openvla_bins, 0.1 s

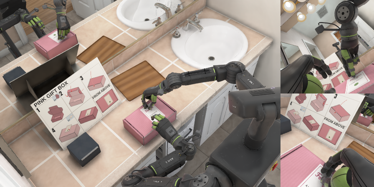R 40 69 1568, -15 84 53, -85 -38 36, 4, tips 15 37 124, 24 56 126, 6 57 125, -10 40 66, -21 39 60. L 80 140 1464, -53 -13 84, 41 83 39, 30, tips 15 -25 124, 24 -70 125, 7 -70 126, -10 -41 66, -21 -39 59. Base. Camera 1356, -6 -63 -77

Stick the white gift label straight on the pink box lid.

131 131 125 128 128 128 18 128 128 128 128 128 128 128 128 128 128 128 128 128 128 128 113 133 115 128 128 128 80 128 128 128 128 128 128 128 128 128 128 128 128 128 128 128 128 128 128
